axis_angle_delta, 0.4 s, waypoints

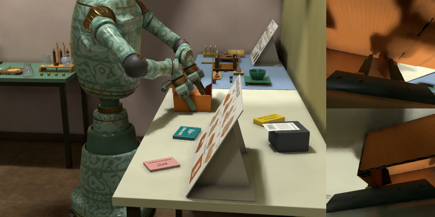R 457 -117 23, 46 7 -89, -14 99 0, 9. L 470 68 39, 46 7 -89, -15 99 1, 44. Base. Camera 855 -2000 610, -26 92 -29, 96 27 -2

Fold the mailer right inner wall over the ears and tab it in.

right position: 0.2 -0.6 -0.1; rotation: -0.03 -0.86 0.51 0.4; gripper: 0.0
left position: -5.3 0.0 5.9; rotation: -0.22 0.97 -0.05 2.7; gripper: 3.2
base: 0.0 0.0 0.0
